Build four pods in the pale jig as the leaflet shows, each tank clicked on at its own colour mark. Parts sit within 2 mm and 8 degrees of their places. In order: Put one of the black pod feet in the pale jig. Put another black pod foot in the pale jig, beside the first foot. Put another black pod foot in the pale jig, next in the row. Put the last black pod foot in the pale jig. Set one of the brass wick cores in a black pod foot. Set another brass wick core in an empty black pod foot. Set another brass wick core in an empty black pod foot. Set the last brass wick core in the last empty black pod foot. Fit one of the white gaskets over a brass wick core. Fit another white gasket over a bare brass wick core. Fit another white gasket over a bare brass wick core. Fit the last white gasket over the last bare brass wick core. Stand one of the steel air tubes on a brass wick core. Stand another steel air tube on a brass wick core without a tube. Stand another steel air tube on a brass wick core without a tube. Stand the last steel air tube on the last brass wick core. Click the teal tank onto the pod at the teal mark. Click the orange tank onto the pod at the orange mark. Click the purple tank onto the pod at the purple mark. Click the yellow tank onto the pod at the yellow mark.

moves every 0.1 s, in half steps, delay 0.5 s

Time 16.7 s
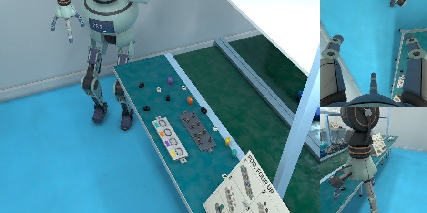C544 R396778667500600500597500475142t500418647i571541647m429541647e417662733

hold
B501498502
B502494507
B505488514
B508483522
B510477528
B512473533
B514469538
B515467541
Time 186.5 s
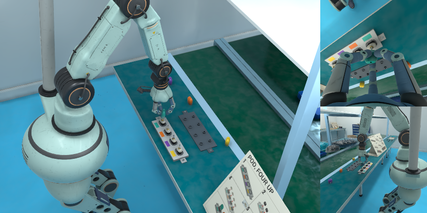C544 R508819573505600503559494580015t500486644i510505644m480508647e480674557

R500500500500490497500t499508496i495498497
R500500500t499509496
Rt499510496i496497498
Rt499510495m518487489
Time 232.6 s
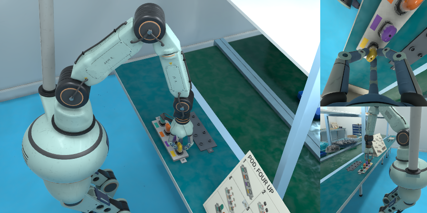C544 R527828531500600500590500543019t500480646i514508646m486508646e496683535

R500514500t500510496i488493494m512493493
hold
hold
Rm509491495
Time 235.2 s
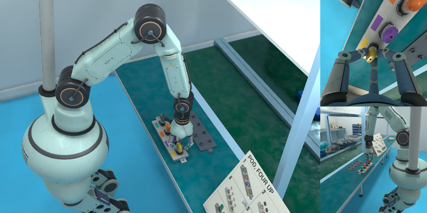C544 R527828531500600500589500545017t500479647i512507645m489508645e496684535

Rt500495500i504502500m496502500
Rt500494500i509504501m489505501
Rt500497500
Rt500501500m494503501
R500498500t500502500
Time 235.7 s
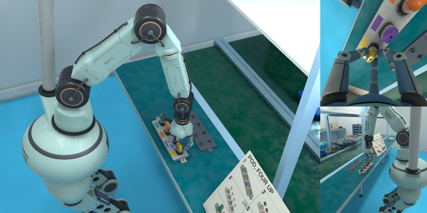C544 R527828531500600500589500545020t500477647i513509645m488509645e496684535

R500490500t500501500m499500500
R500478500
R500462500
R500450500
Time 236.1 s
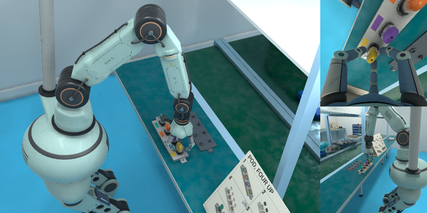C544 R527829531500600500589500545036t500472647i521512646m479513646e497684535

R500440500
R500436500
R500436500
R500442500
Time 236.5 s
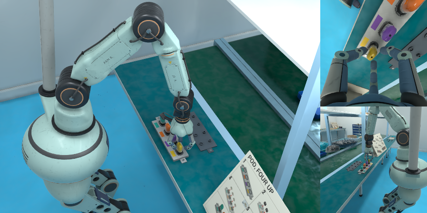C544 R527825531500600500589500545036t500474647i523513646m477513646e495683535

R500456500
R500472500
R500486500
hold
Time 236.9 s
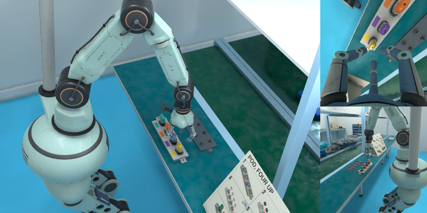C544 R527812531500600500589500545037t500474647i523513646m477513646e486674535

hold
hold
hold
hold
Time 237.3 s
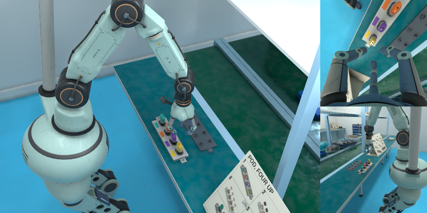C544 R527804531500600500589500545037t500474647i523513646m477513646e478669535

hold
hold
hold
hold
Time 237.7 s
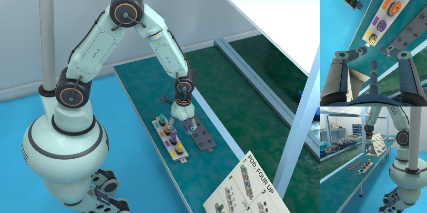C544 R527803531500600500589500545037t500474647i523513646m477513646e478669535

hold
hold
hold
hold
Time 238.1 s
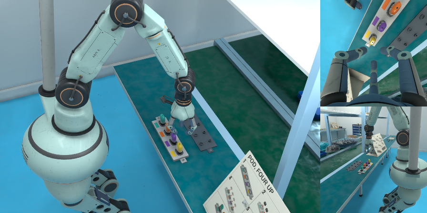C544 R527803531500600500589500545037t500474647i523513646m477513646e478669535

done
